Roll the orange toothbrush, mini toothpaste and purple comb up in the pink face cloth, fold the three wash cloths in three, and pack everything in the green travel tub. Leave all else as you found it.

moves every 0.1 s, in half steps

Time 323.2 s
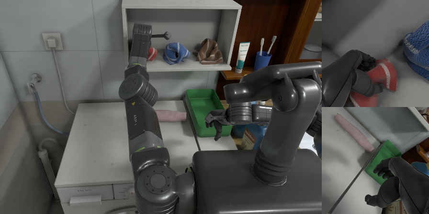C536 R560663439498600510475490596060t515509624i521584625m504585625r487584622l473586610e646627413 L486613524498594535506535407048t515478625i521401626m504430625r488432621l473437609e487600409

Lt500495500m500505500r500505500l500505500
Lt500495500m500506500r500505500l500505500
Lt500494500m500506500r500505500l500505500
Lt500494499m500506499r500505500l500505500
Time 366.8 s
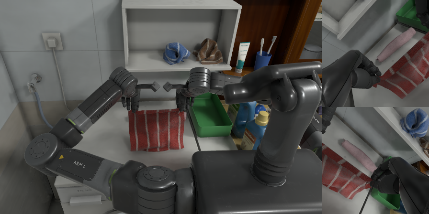C536 R526642450500600505479495598000t516546624i521562625m505547625r487547622l472549609e610607419 L479642447500600504494504400000t512459625i521448626m503447626r488453622l472451609e430625365

R500526539498500499500 L500526539498500499500
R501528537496500501500 L498528539498500499500
R501528537 L500528539496500499500
R500528539498500499500e492510500 L500526539
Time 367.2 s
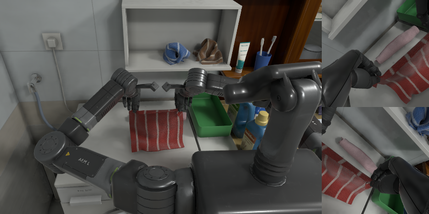C536 R525649458500600502479498598000t516546624i521562625m505547625r487547622l472549609e609611419 L479649456501600502493502400000t512459625i521448626m503447626r488453622l472451609e433627370

R500526539498500499500 L501526537498500501500e515506522
R500526539498500501500 L501526537498500501500e515504522
R501528537498500501500 L499526537
R501530535 L501530535498500499500
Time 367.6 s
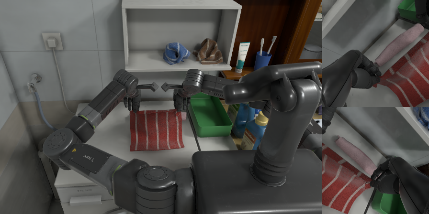C536 R525655467500600500479500598000t516546624i521562625m505546625r487547622l472549609e607614419 L478655464500600500493500400000t512459625i521448626m503447626r488453622l472451609e436629375

R501530535 L499530535
R501532535 L499532535
R502532533 L499532535
R502530533 L499532535
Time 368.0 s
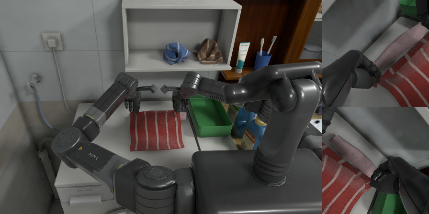C536 R524662475500600500479500598000t516546624i521562625m505546625r487547622l472549609e604618419 L478662472501600499493499400000t512459625i521448626m503447626r488453622l472451609e440632380

R502532533 L502532533
R502532533 L500532533
R500532533502500501500 L500530531504500501500
R501532529506500500500 L501530529506500502500
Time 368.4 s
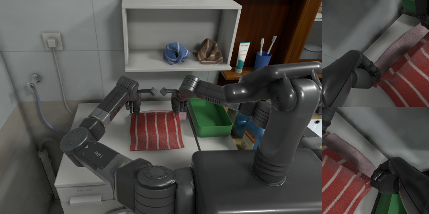C536 R524670482500600500479500598000t516546624i521562625m505546625r487547622l472549609e599622418 L477670480500600501493501400000t512459625i521448626m503447626r488453622l472451609e444635384

R502526523508500500500 L500526525508498502500
R502520517 L501522519
R501514511504502501500 L501514511504500501500
R502508507 L501506504504500499500
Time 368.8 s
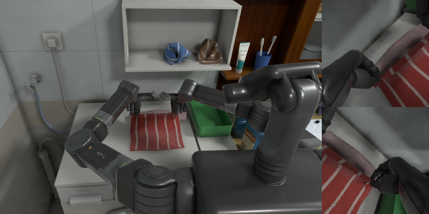C536 R524674486500600504479496598000t516546624i521562625m505546625r487547622l472549609e597625417 L477674484500600504494504400000t512459625i521448626m503447626r488453622l472451609e446637385

R501500502502500501500 L502500501
L502498499502500501500
hold
hold
hold
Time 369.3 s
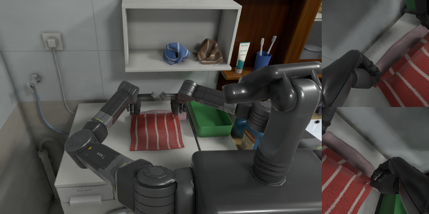C536 R524675487500600505479495598000t516546624i521562625m505546625r487547622l472549609e596625417 L477675484500600505494505400000t512459625i521448626m503447626r488453622l472451609e446638385

L501496498
R503498495504500501500 L502496494502500501500
R504498491506500502500 L503498490504500501500
R504502485510500501500 L503500480510500501500
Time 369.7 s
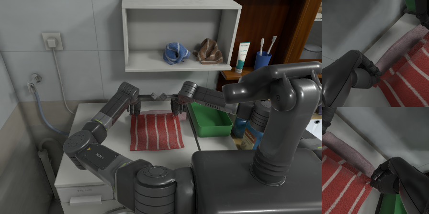C536 R524675486499600508479492597000t516546624i521562625m505546625r487547622l472549609e598625417 L477675483499600507494507400000t512459625i521448626m503447626r488453622l472451609e445638384

R503504480516500500500e522500504 L501502471514500502500
R503508474520500501500 L501506465518500501500
R503508472520500501500 L503508466520500501500
R506514470518500501500 L503512466518500501500
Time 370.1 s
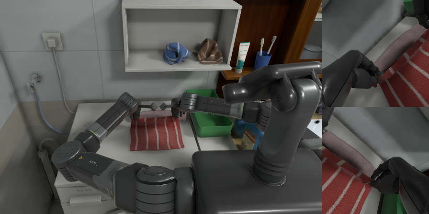C536 R524677481499598522479478595000t516546624i521562626m505546625r487547622l472549609e604626418 L477677477499598521494520402000t512459625i521448626m503447627r488453622l472451609e439641375

R505518472516500500500 L504516470516500500500
R505520474516500502500 L504520470516500500500
R504522476516500502500 L503522472516500500500
R504524476512500501500 L503522474514500502500
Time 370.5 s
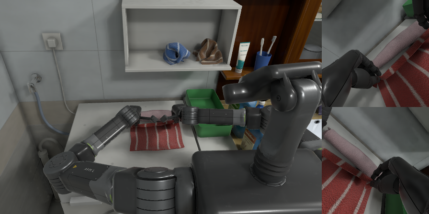C536 R524681477498594533479467592000t516546624i521563626m505546625r487547622l472549609e607630418 L478681471498595532494532405000t512459625i521448626m503447627r488453622l472451609e436644367

R504526478 L502526478e490506477
R503524482 L503526482
R504526486 L502526486
R503522488 L502524486500500500500
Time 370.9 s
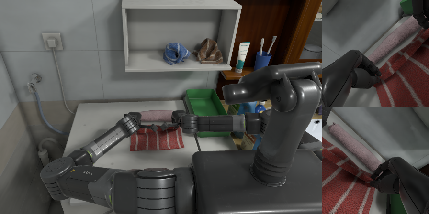C536 R525687474498594534479466592000t516546624i521563626m505546625r487547622l472549609e608634417 L478687468498594534494534406000t512459625i521448626m503447627r488453622l472451609e434646363

R503516490e496504499 L501516490
R502508494 L502508494
L503502497
hold
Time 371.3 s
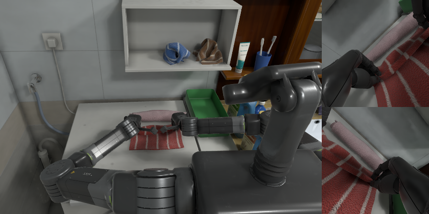C536 R524689473498594534479466592000t516546624i521563626m505546625r487547622l472549609e607635417 L478689467498594534494534406000t512459625i521448626m503447627r488453622l472451609e434647362

R503498497
hold
L501498498
hold
R502498499498500499500 L501498498498500499500
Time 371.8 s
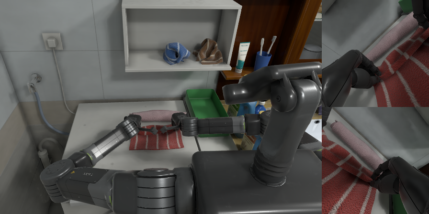C536 R525689473498594534479466592000t516546624i521563626m505546625r487547622l472549609e607635417 L478689467498594534494534406000t512459625i521448626m503447627r488453622l472451609e434647362

R503498495494500500500 L501498498494500500500
R502498492490500499500 L501498498489500501500
R503498490486500498500 L503498497485500500500
R503498490484500500500 L501498496484500500500
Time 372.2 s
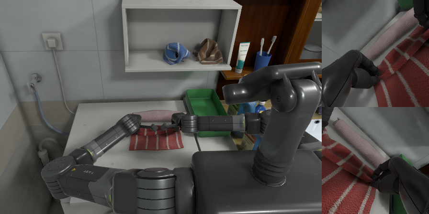C536 R525689471499597526479474594000t516546624i521563626m505546625r487547622l472549609e607635417 L478689467498597526494526403000t512459625i521448626m503447627r488453622l472451609e435646364

R503500490484500500500 L501498496484500498500
R504500491486500498500 L501500496486500498500
R503498490488500499500 L501500496487502501500
R502498492492500500500 L503498497492502500500
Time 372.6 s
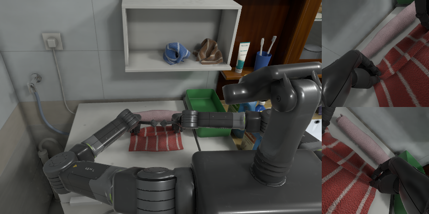C536 R525690469499599516479484596000t516546624i521563626m505546625r487547622l472549609e607634417 L478690466499599516493516401000t512459625i521448626m503447627r488453622l472451609e435644367

hold
hold
hold
R502498499498500499500t501518493i499488497m500497498r500502500l500502500 L502498499498500501500t505479491i499512495m502507496r500499500l500499500
R502500499496500501500t500504497i500494498m499506500r500507500l499508501 L501498498496500501500t504492496i500502498m501499498r500493500l499494500
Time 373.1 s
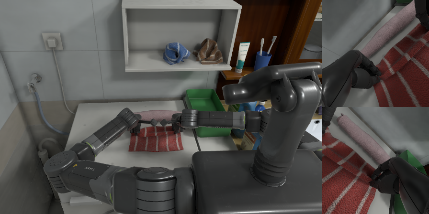C536 R525690469499599515479486597000t516546624i521562626m504546625r487547622l472549609e607634417 L478690466499599514493514401000t512459625i521448626m503446626r488452622l472450609e436644367

R502498499494500500500t499488500i500500499m499512501r500516500l499519501 L501498498496500501500t504507499i500490500m501491499r500485500l499482501
R502498499494500500500t500485500i500503500m500515501r499520502l500514500 L502498499494500500500t503512500i499490499m501489499r500484500l499485500
R502498499494500498500t499482500m500511501r500513500 L502496499494500500500t503514500i499487499m501489499r500488500l501491500
R501498498494500500500t500489500i500504501m500512500l501505499 L502496499494500498500i500492500m500494500r500494500l501495499
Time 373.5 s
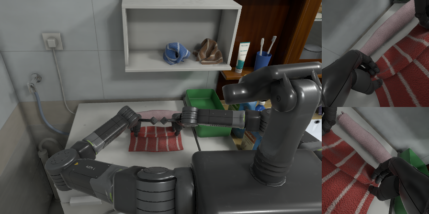C536 R525690469500600510479490597018t515530624i521566626m504561625r487566623l472565610e607633417 L478690466499600510494510401020t515471624i521436625m504435625r487436622l472435610e436643369

R501496498494500500500t500495500m500509500 L502498499494500498500t500503500i500496500m500498500r500497500
R501498496494500500500m500508499 L502496499494500500500
R502498499496500499500i500500499m500502500 Li500501500m500501500
R502498499496500499500t500501500m500498500 L502496499496500501500
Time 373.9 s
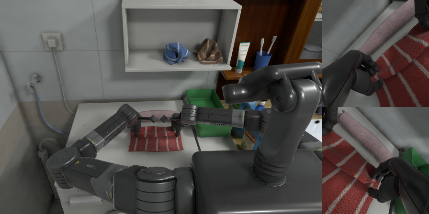C536 R525690468500600506479494598025t515528624i521567625m504568625r487566622l472568609e606633417 L478690465500600506494506400023t515472624i521434625m504434625r487434622l472432609e437643370

Ri499499499
hold
Ri500499500m500499500
Rm500499500
L501498496
R504498493 L502498492
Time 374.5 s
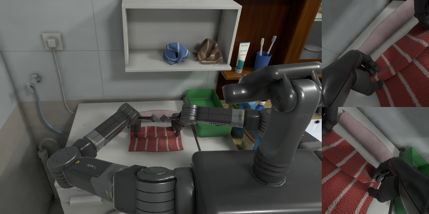C536 R525690468500600505479495598022t515528624i521566625m504565625r487566622l472568609e606633417 L478690465500600505494505400022t515472624i521435625m504434625r487434622l472432609e437643370

R504498486498500501500 L502498484498500499500
R504498476496500501500e504494501 L503496474496500499500
R504498470494500500500 L504496468494500498500
R503494466494500498500 L503494466494500500500
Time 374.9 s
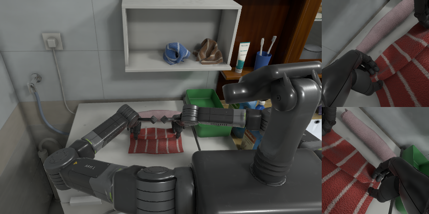C536 R525690465500600503479497598022t515528624i521566625m504565625r487566622l472568609e608632418 L478690462500600503494503400022t515472624i521435625m504434625r487434622l472432609e435642368

R502492468 L503490466
R503484472498500499500 L504482468498500499500
R505478474 L503476472
R505478474 L503476472500496500500
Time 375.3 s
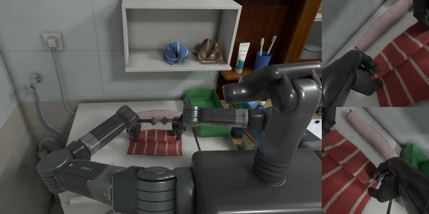C536 R526687458500600501479499598022t515528624i521566625m504565625r487566622l472568609e609632418 L479687454500600500494500400022t515472624i521435625m504434625r487434622l472432609e433640364

R505482472500502500500 L502482469502494501500
R506488470502504501500 L501490463504492501500
R506492469506504502500 L499496463504490499500
R505498472506504502500 L500498469504490499500
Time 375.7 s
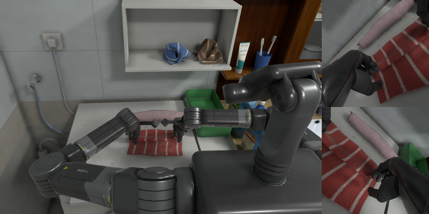C536 R526685453500600503481497598022t515528624i521566625m504565625r487566622l472568609e611631418 L479685447500600503500503400022t515472624i521435625m504434625r487434622l472432609e430638359

R505500481 L501498480502494501500
L501496490
L501498496500498500500
R502498499
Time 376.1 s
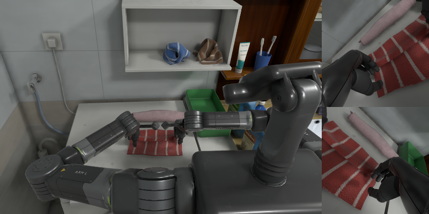C536 R527685450499600504482496598022t515528624i521566625m504565625r487566622l472568609e611632418 L478685445500600504503504400022t515472624i521435625m504434625r487434622l472432609e429638357

hold
Rt500501500i500499500m500499500r500498500l501498500 Lt500498500i500502500m500502500r500502500l501501500
R500498492t500503499 L502498494t500495499m500501500
R500500485t500509497i500496499m500498499e496496501 L499500489t500499500i500501500m500501500
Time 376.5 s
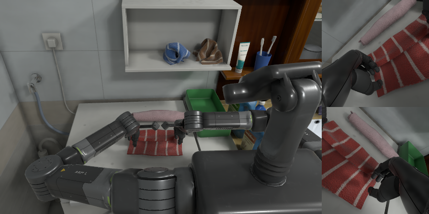C536 R527685449499600504482496598019t515530624i521565625m504564625r487564622l473567609e611632418 L478685444500600504503504400018t515469624i521436625m504436625r487436622l473433609e429638357

R496502474t500501500i500501500m501500500e494498500 L496502483t500495499i500502500m500501500l500501500
R495502470500502500500t500505499i500498500m500499500e492502500 L495504480t500501500i501500500
R496506468t501509498i500496499m500497499 L496508483i501500500
R497508470500502500500t501514496i500493498m500496499 L500510485i500499500
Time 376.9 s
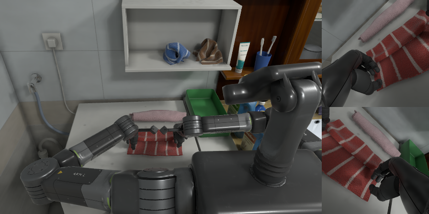C536 R526687444499600504483496598008t516538622i521561624m504562624r487564622l473566609e610632418 L477687441500600504503504400018t515469624i522437625m504437625r487436622l473434609e428637354

R496508474t500496501i500502500m500501500 L498510485
R498510477t499489503i500504502 L498510483
R497514479500502500500m500503501 L497512487
R498518483i500501501 L500516492
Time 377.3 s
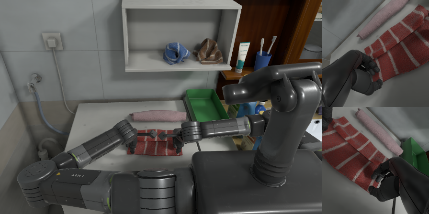C536 R525690439500600504484496599018t515531624i521564626m504564625r487564622l473566609e609635417 L476690438500600504503504400018t515470624i521436625m504437625r487436622l473434609e427637351

R501516490 L501516496e499496498
R503514497 L502510499
hold
L501502498m500499500
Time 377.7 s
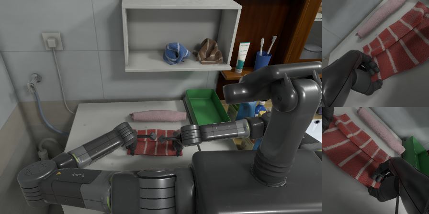C536 R525692438499600504484496599018t515530624i521564625m504564625r487564622l473566609e608636417 L476692438500600504503504400018t515470624i521437625m504437625r487436622l473434609e427636351

Lm500499501
hold
Rt500502500i500497500m500498500r500497500l500497500 Lt500499501i500502501m500501501r500504500l500503500
Rt500505500i500495500m500496500r500494500l500495500 Lt500497500i500504500m500504500r500506500l500505500
Ri500495500 Lt500496500i500505500m500505500l500505500
Rt500504500i500494500m500496501r500494500l500495500 Lt500495500i500506500m500505500r500506500l500505500
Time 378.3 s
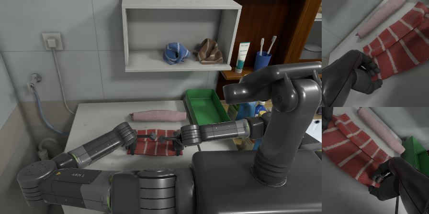C536 R525692439499600504484496599012t515534624i521560626m504561625r487559622l473562609e608636417 L476692438500600504503504400013t515468624i521440625m504440625r487441622l473438609e427636351

Rt500504500i500494500m500496501r500494500l500495500 Li500505500m500505500r500506500l500505500
Rt500504500i500494499m500496500r500494500l500495500 L503502497t500496500i500506500m500505500r500506500l500505500
Rt500505500i500493499m500494500r500494500l500495500 Lt500495500i500507500m500505500r500506499l500505500
Rt500506500i500493499m500495500r500494500l500495500 Lt500494500i500507500m500505500r500506499l500505500
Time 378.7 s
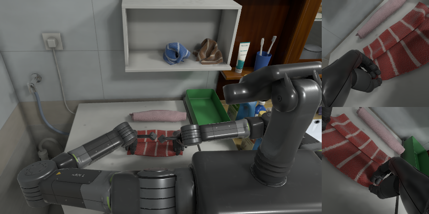C536 R525692439499600504484496599005t515536625i521556626m504556625r487553622l473556609e608636417 L476691438500600505503505400006t515465625i521444626m504444626r487448622l473444609e427636351

Rt500506499m500495500r500494500l500495500 Li500508498m500506499r500505500l500505500
Rt500508499i500493498m500494499l500494500 Lt500493499i500507498m500506499l500505500
Rt500505498i500496499m500499499 Lt500492499m500506499l500504500
R502504499t500511497i499496499m500497499 Lt500492499m500505500
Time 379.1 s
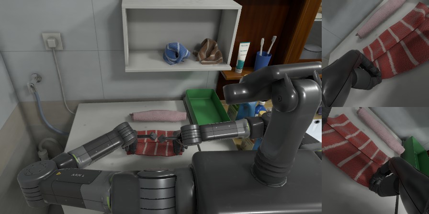C536 R524691438499600504484496599000t515538626i522549625m504554626r487547622l472550610e608636417 L477692438500600504503504400000t515462625i521451625m504450626r487452622l472450609e427636351

Rt501518494i499494498m500495498 Lt500494499i500501500m500501500
Rt502521492i499492496m500494497 Lt501488496i499505498m500503498
Rt502518493i499491496 Lt501481493i499509496m501505497
Rm500496498 Lt502478492i498511496m501506497
